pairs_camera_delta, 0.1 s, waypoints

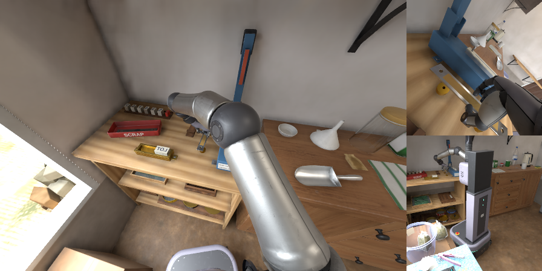R 14 -4 610, 5 61 79, 97 16 -19, 12, tips 15 21 91, 15 55 91, 5 37 53, -8 36 47. Base. Head -7 46. Camera 1283, 0 -70 -72

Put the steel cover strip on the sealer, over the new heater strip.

position x=+19 y=-17 z=-32 rotation rx=-0.1 ry=+0.4 rz=+0.5 grip=-12 thumb thumb_x=+0 thumb_y=+4 thumb_z=-2 index index_x=+1 index_y=-6 index_z=-2 middle middle_x=+0 middle_y=+0 middle_z=+0 ring ring_x=+0 ring_y=-1 ring_z=+1 | base forward=+0 left=+0 turn_left=+0.0 | head pan=-0.1 tilt=+0.0
